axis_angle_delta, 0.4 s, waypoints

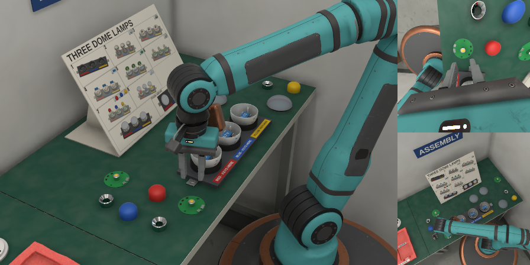R 180 324 889, 0 -1 -100, 79 61 0, 29. Camera -503 890 1612, 63 -54 -57, -65 -76 0

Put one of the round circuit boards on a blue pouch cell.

position: -0.7 0.9 -1.6; rotation: 0.17 0.18 0.97 1.6
